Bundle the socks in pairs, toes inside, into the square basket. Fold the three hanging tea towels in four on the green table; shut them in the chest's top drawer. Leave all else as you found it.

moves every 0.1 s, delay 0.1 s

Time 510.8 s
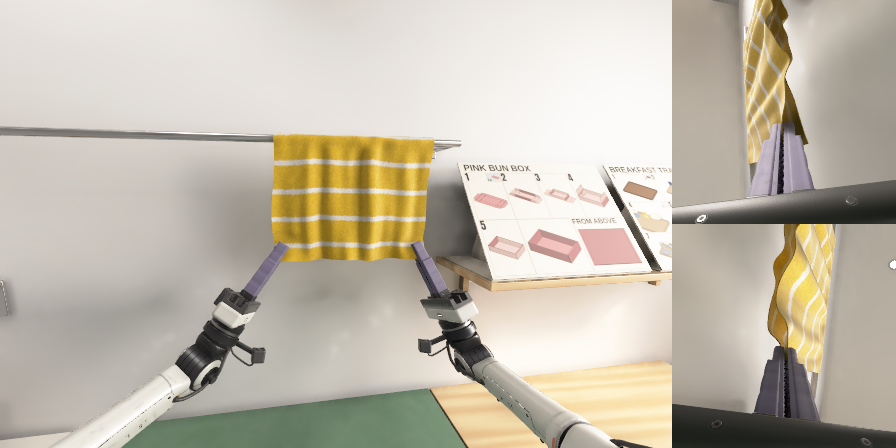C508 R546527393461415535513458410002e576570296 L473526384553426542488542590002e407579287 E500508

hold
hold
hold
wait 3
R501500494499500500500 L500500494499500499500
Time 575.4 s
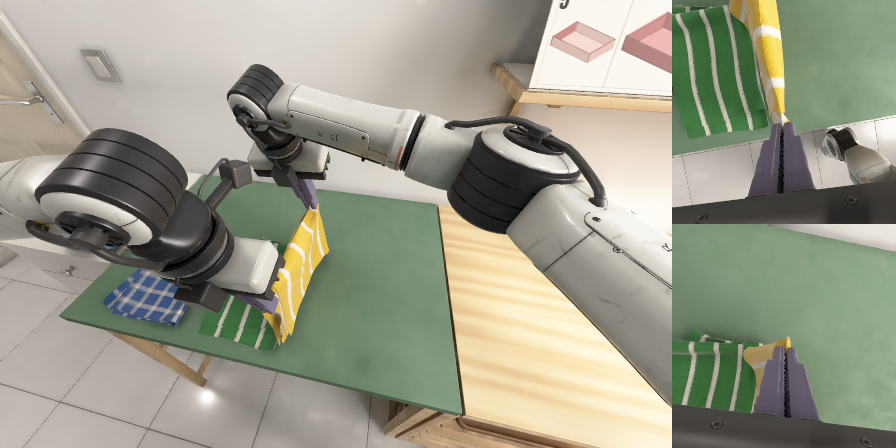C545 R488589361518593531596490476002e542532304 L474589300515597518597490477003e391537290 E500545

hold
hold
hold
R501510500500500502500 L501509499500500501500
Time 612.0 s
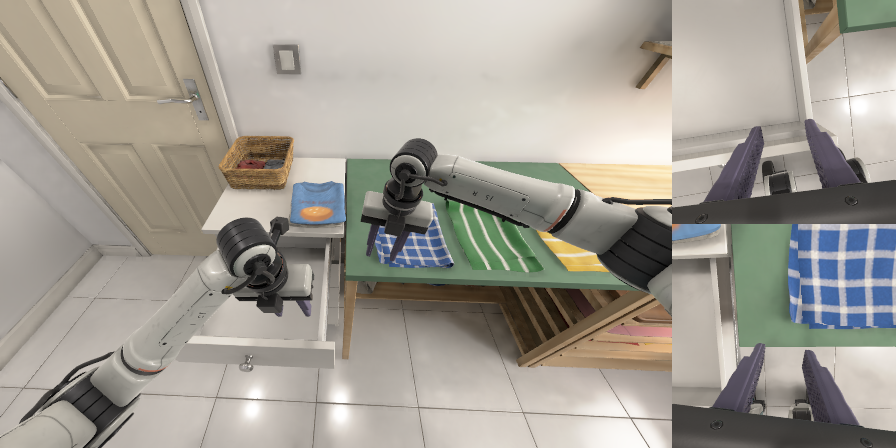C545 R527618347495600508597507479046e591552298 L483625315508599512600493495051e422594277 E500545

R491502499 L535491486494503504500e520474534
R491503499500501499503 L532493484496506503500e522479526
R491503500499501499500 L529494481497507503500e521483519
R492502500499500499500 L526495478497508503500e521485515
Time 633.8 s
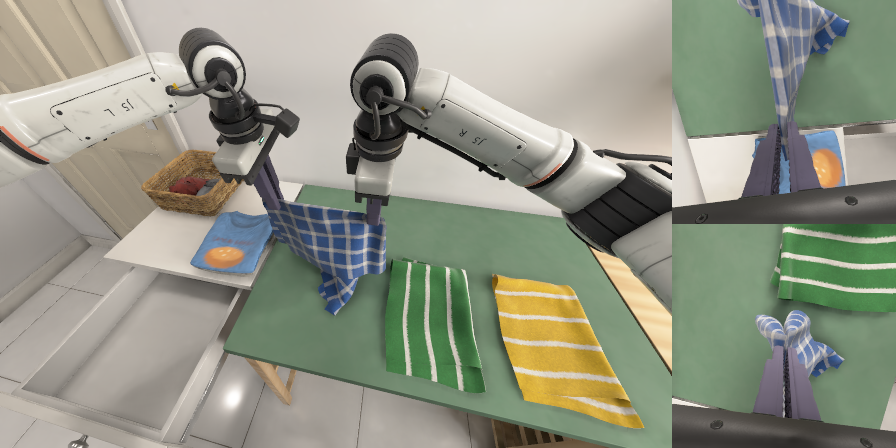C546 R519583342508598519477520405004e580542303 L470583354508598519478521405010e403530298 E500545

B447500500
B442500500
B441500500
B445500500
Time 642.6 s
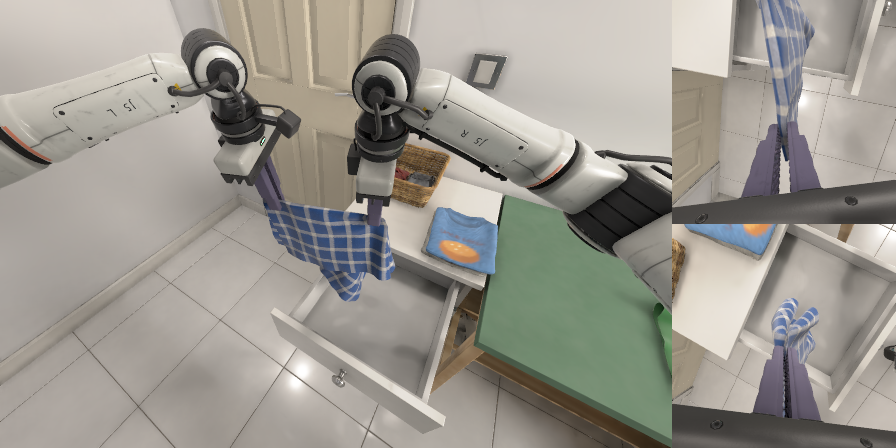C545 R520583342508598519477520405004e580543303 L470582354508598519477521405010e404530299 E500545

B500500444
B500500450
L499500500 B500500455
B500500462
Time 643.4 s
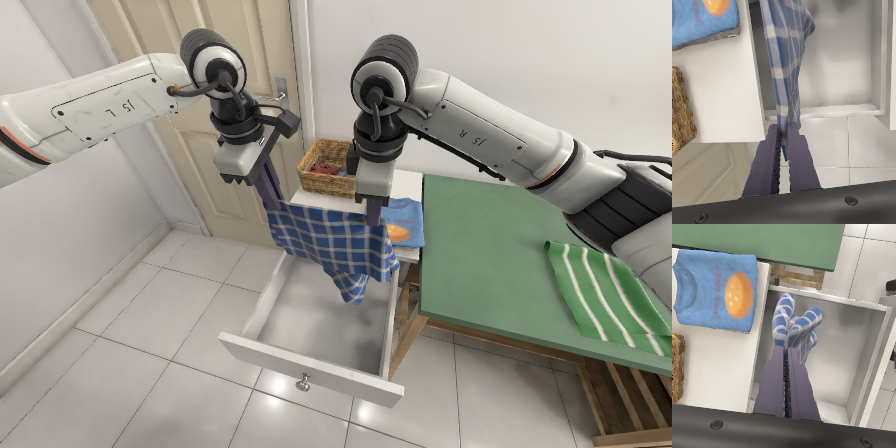C545 R520583342508598519477520405004e580542304 L470582354508598519477521405010e403530299 E500545

L499500500500499500500
L499500500
hold
hold
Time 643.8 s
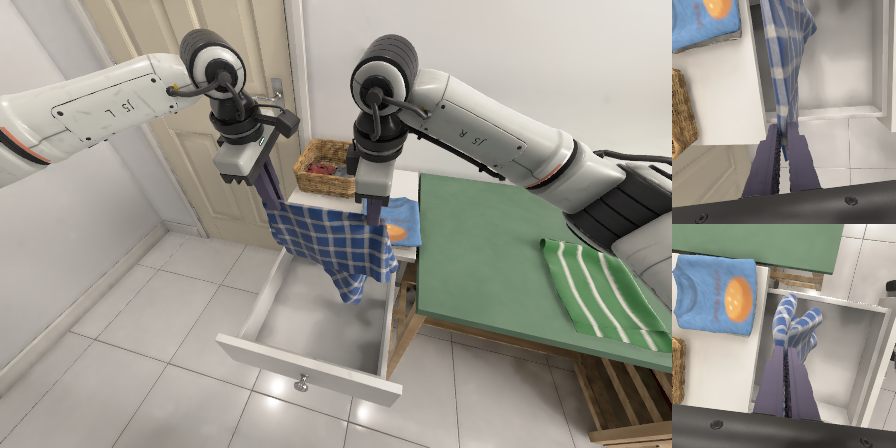C545 R520583342509598519477520405004e580542304 L470582354508598519478521405010e403530299 E500545

R500500500
hold
hold
hold
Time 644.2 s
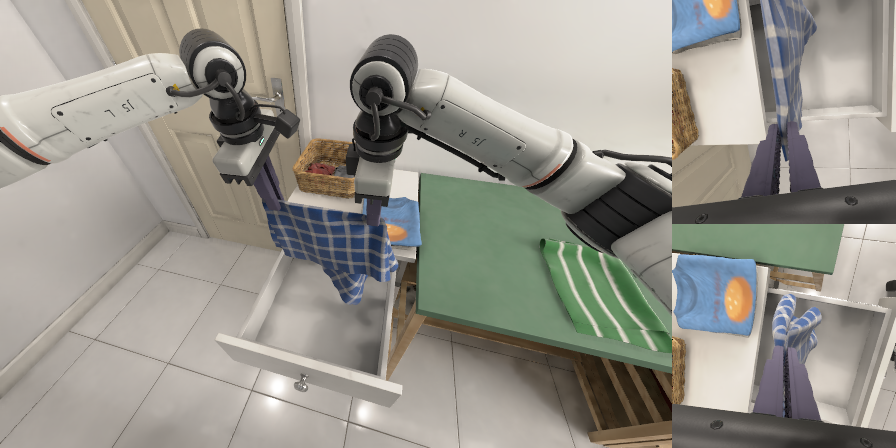C545 R520583342509598519477520405004e580542304 L470582354508598519478521405010e403530299 E500545

hold
hold
hold
hold
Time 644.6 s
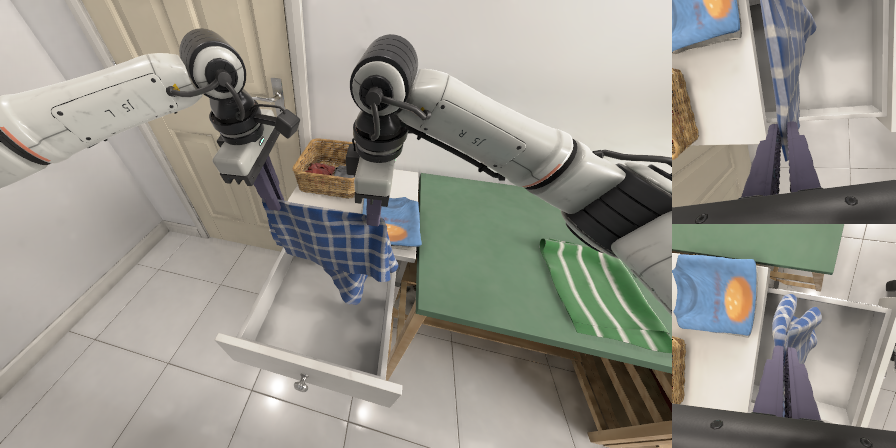C545 R520583342509598519477520405004e580542304 L470582354508598520478521405010e403530299 E500545

hold
hold
hold
hold
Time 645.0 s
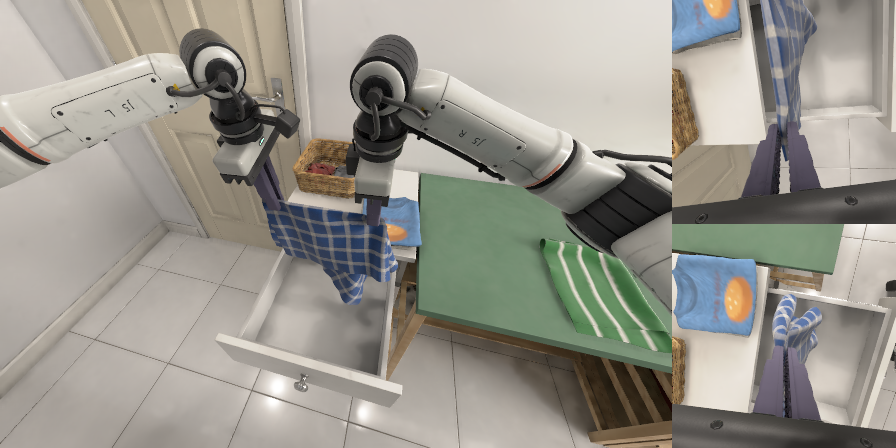C545 R520583342509598519477520405004e580542304 L470582354508598520478521405010e403530299 E500545

hold
hold
hold
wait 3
R502498502500496499500 L501498495500496499500
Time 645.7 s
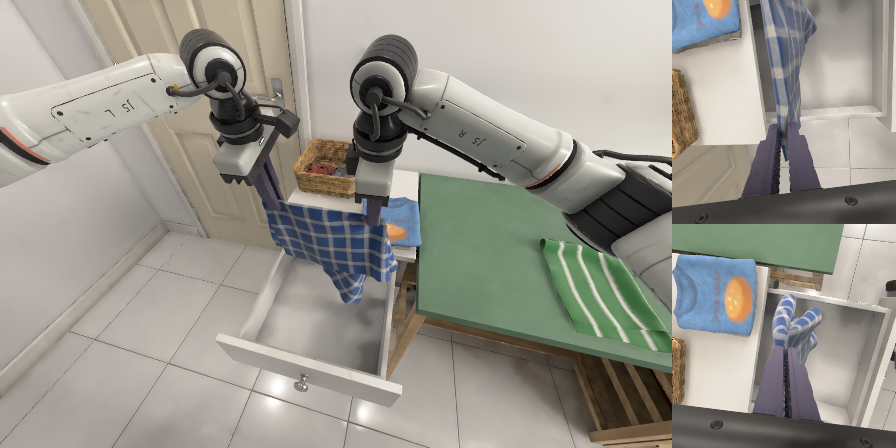C545 R520583342509598519477520405004e580542304 L470582354508598519478521405010e403530299 E500545

R504496504499492498500e504489500 L501496489499492499500
R504494504499491498500e508483499 L501495487499491499500
R504494504499491499500e507482499 L502494486499491498500
R504494504499490498500e507483499 L503494486499490498500
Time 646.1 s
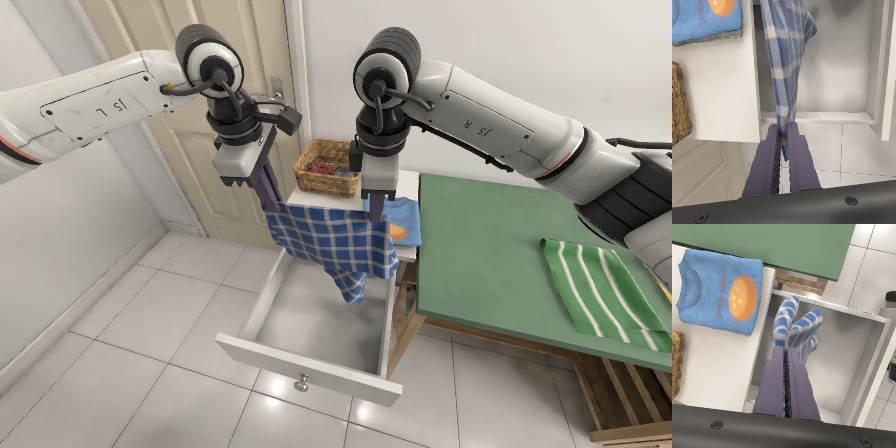C545 R521580343509598519489520403004e582536303 L470581349508598520489520403010e402529298 E500545

R504494505500489498500e506483498 L503494486499489498500
R504494505500489498500e505482498 L504494485499489498500
R503493505499488498500e503481498 L504494484498489498500
R502493506499488498500e502484498 L504494483498488498500
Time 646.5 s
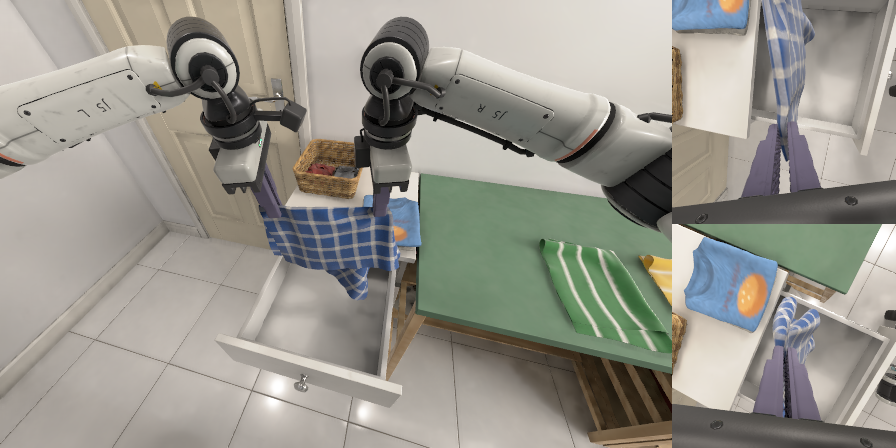C545 R523578345509598519506519402004e584528303 L472578343508598520506519402010e401528297 E500545

R502493506499488498500e502488498 L505493483499487498500
R502493505499488498500 L506493483499488498500
R501493505499487498500 L507493483498488498500
R500493506499487497500 L508493483498487498500
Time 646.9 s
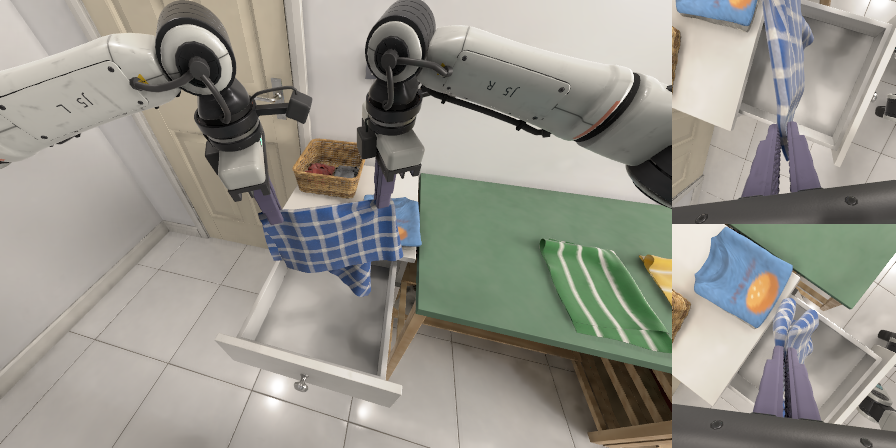C545 R523575348508598519525517405004e584525302 L474575335507598519526517405010e401527297 E500545

R500492506500487497500 L509493483499487498500
R500493505500487498500 L509493482499487498500
R500493504499487498500 L509493483498487498500
R499492504499487497500 L510493484498487498500
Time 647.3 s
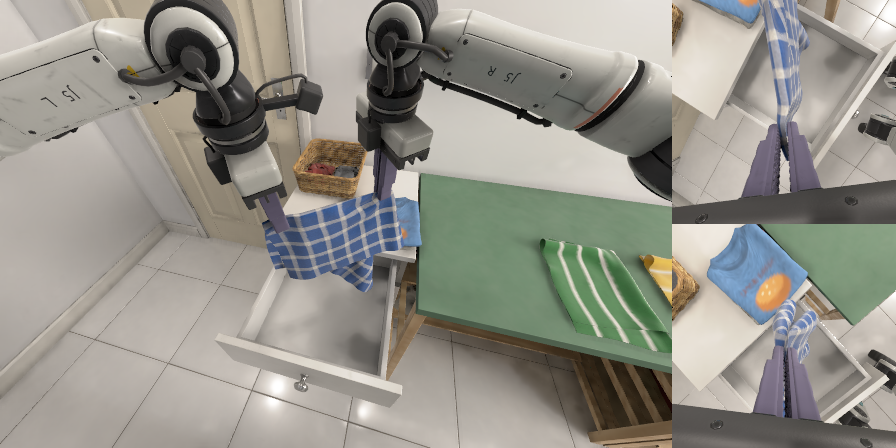C545 R524572350508598520545514412004e583523302 L478572328506598519545514412010e403524298 E500545

R498492504500487497500 L510493484498487498500
R497493504499487498500 L510493484499487498500
R497493504499487498500 L512493484499487497500
R497493504500487497500 L512493485499487497500
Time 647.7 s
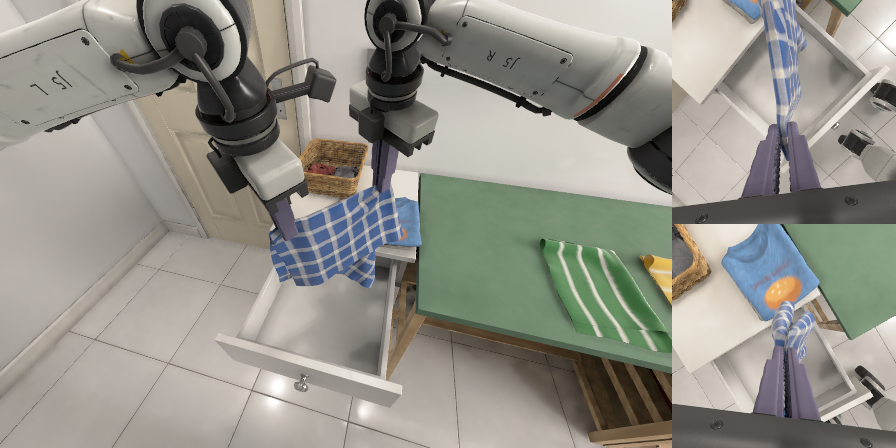C545 R522569352507598519562511423004e580521303 L483569320506598518563511423010e407521299 E500545

R496493503500487497500 L512493485498488498500
R495493502499487498500 L512493486498488498500
R495493502499488498500 L512493488499488498500
R495493501499488498500e495491499 L512493488499488498500
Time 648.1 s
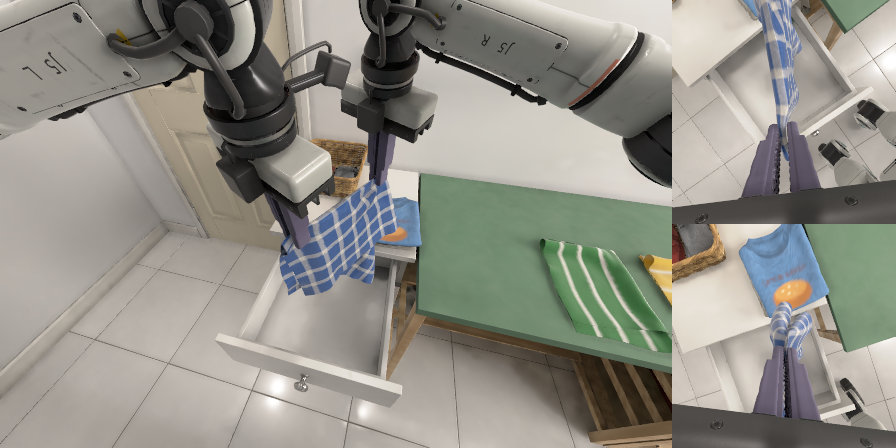C545 R521566353507598520577507437004e578519303 L488566314506598517577507437010e412518301 E500545

R495494500500488498500e496486498 L512493488499488498500
R496494500500489498500e497489498 L512494489499489498500
R495494500499489498500 L512494490499490498500e510484499
R495494501499490498500 L512494491499490498500e508479496
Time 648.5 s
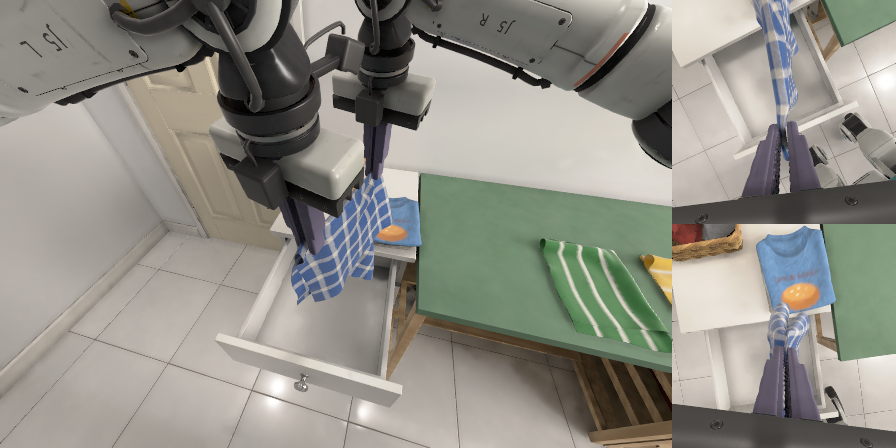C545 R518563353507598520587504451004e576514302 L493563309506598517587504451010e417513301 E500545

R495494500500490498500 L512495492499490498500e509484497
R495495499500491498500 L511495492499491498500
R495495499500492499500 L510495493499492498500
R497497499500495499500 L506497496499495499500
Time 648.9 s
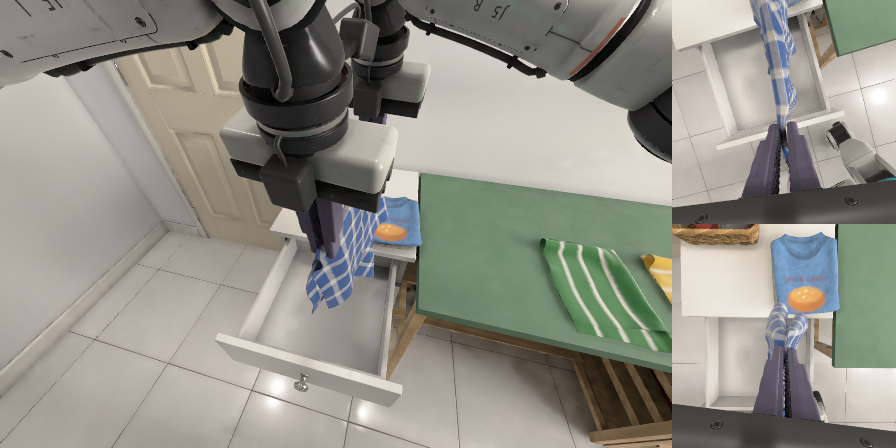C545 R516560353507598520594501465004e574513302 L498560305506598517594501465010e421507300 E500545

hold
hold
hold
B500500499
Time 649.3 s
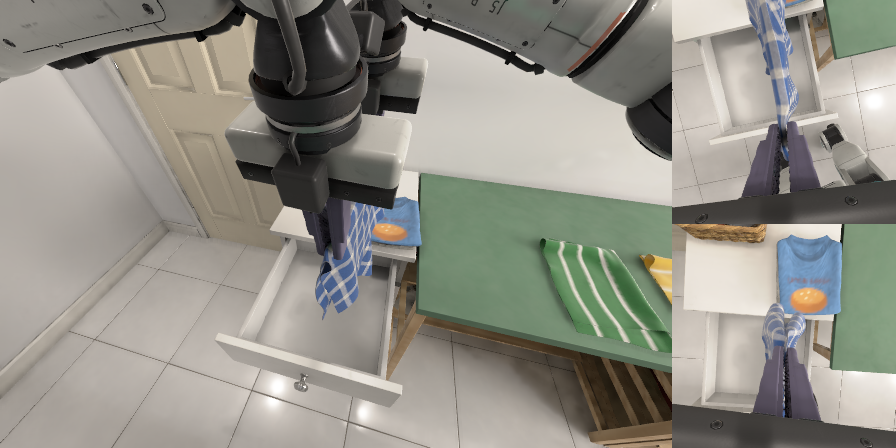C545 R516559353507598520595500468004e574513302 L499560305506599516595500468010e422507301 E500545

B500500495
B500500489
B500500482
B500500476
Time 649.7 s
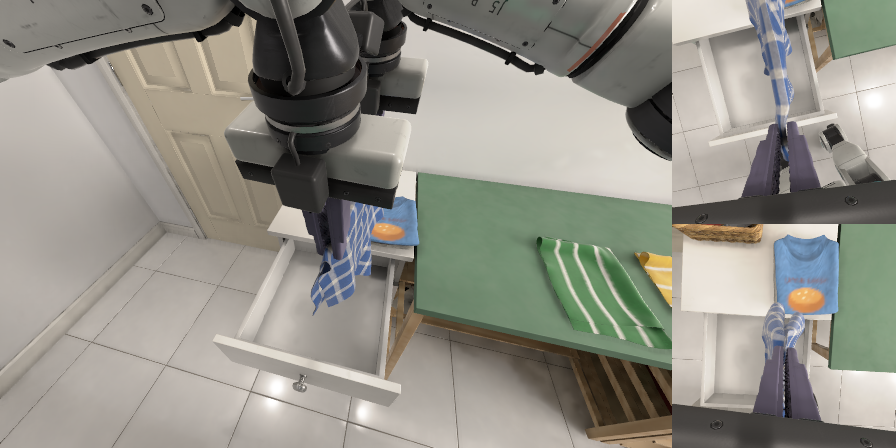C545 R516560353507598520595500467004e574513302 L499560305506599516595500467010e423507301 E500545

B500500470
R501500500 B500500464
B500500458
L501500500 B500500453
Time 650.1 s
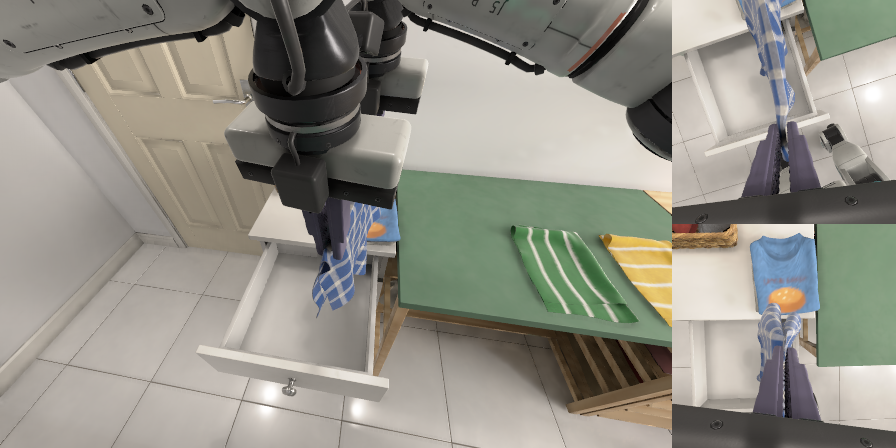C545 R516560353507598520595500467004e575513301 L499560305506599516595500467010e424507302 E500545

B500500448
B500500443
R501500500 B500500438
B500500435
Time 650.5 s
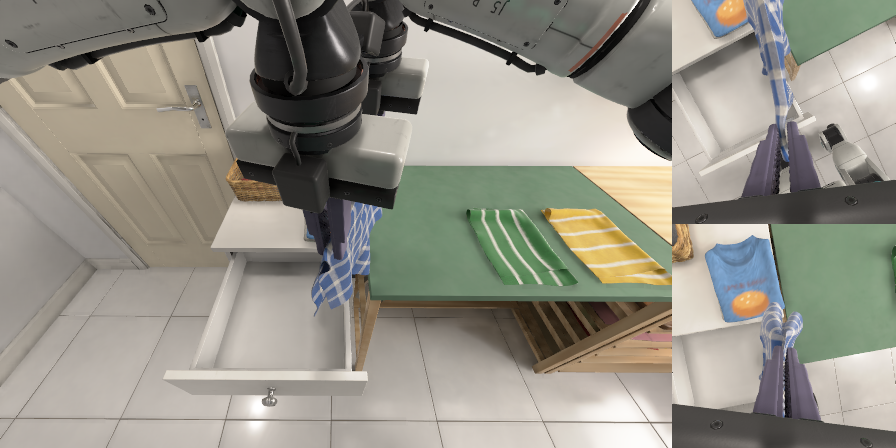C545 R516560353507598520595500467004e576513300 L500560305506599516595500467010e424507303 E500545

B500500431
R500500500499500500500 B500500428
B500500425
B500500422
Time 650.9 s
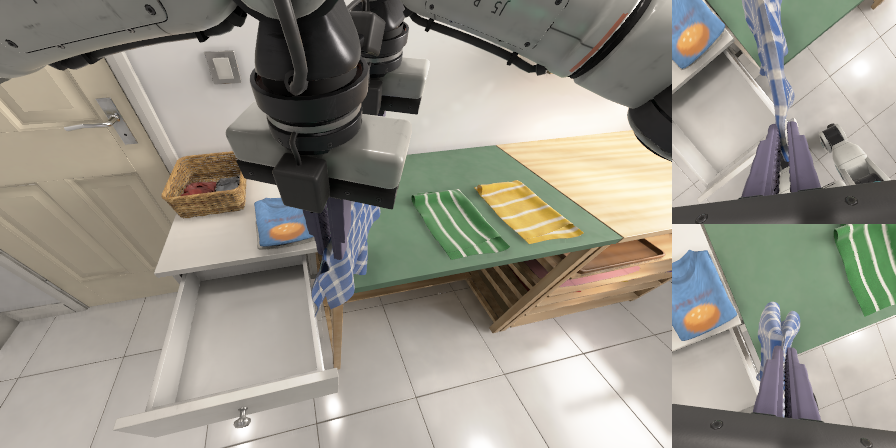C545 R516560353507598519595500468004e576513300 L500560305506599516595500467010e425507303 E500545

L501500499 B500500420
B500500419
B500500418
B500500417
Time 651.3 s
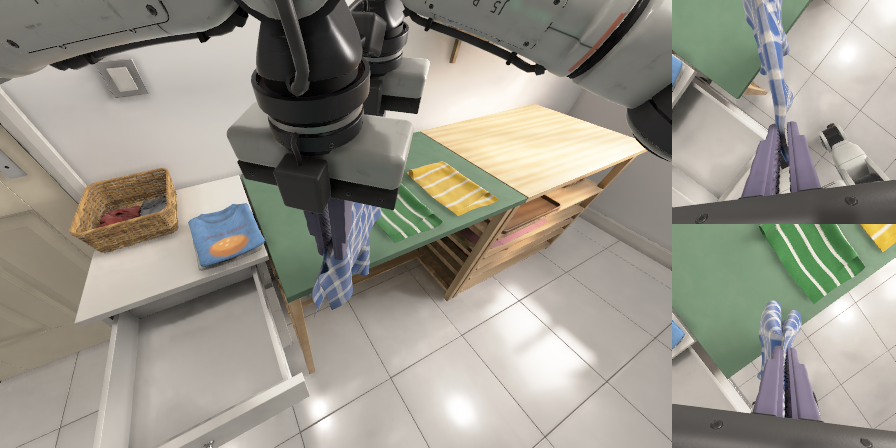C545 R516560353507598519595500468004e577513300 L500560305506599516595500467010e425507303 E500545

B500500417
B500500418
B500500419
B500500421
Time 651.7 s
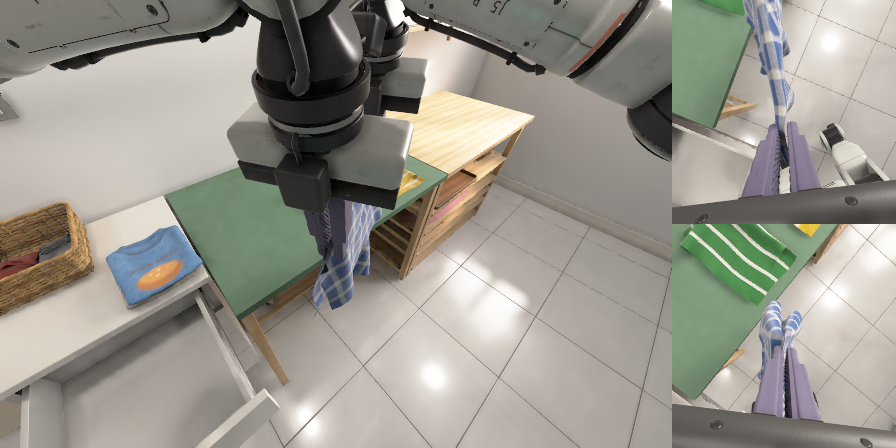C545 R516560353507598519595500468004e576513300 L500560305506599516595500467010e425507303 E500545

B500500423
B500500425
B500500427
B500500430
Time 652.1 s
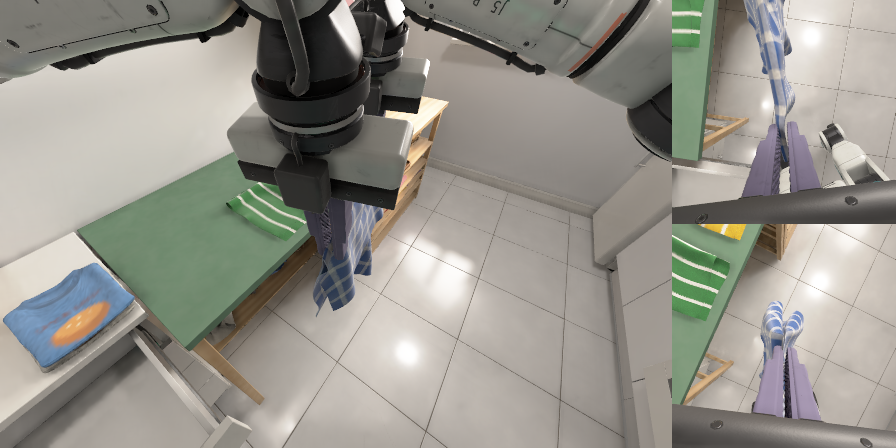C545 R516560353507598519595500468004e576513300 L500560305506599516595500467010e425507303 E500545

B500500434
L499500500 B500500439
B500500443
B500500448
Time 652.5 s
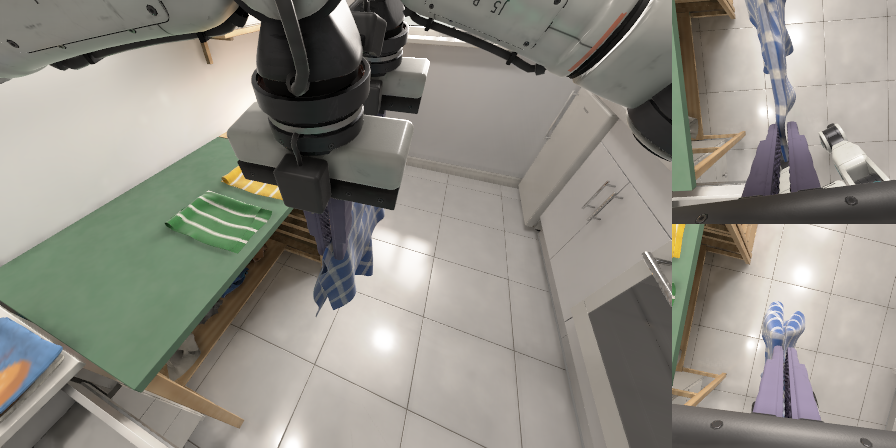C545 R516560353507598519595500468004e576513301 L500560305506599516595500467010e424507302 E500545

B500500453
B500500458
B500500464
R499500500 B500500470
